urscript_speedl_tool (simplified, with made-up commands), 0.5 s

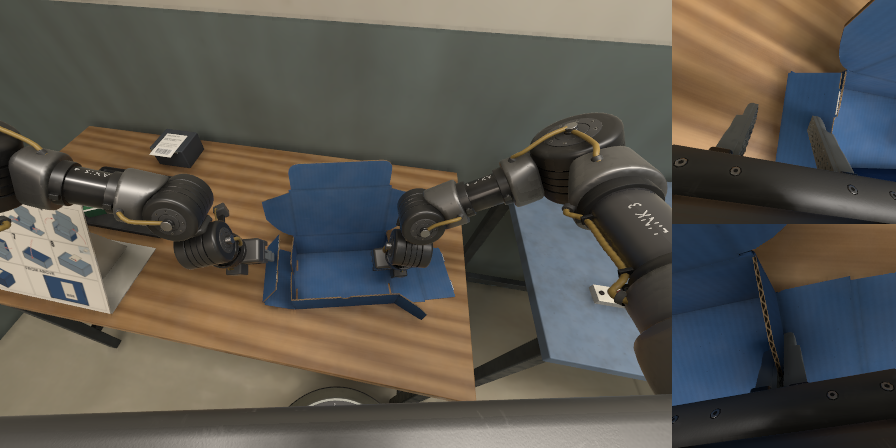R 138 678 370, -3 94 34, 100 0 9, 3. L -188 593 341, 14 91 40, 99 -15 0, 57. Base. Head -2 53. Camera 695, 0 80 60, 100 0 0

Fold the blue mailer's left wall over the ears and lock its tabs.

right: speedl(in_tool([0.000, 0.000, 0.000, 0.00, 0.00, 0.00]), a=5)
right: rq_move(245)
left: speedl(in_tool([-0.011, 0.146, 0.065, -0.34, 0.02, 0.01]), a=5)
left: rq_move(122)
set_base([0.000, 0.000, 0.000])
set_head([0.00, 0.00])
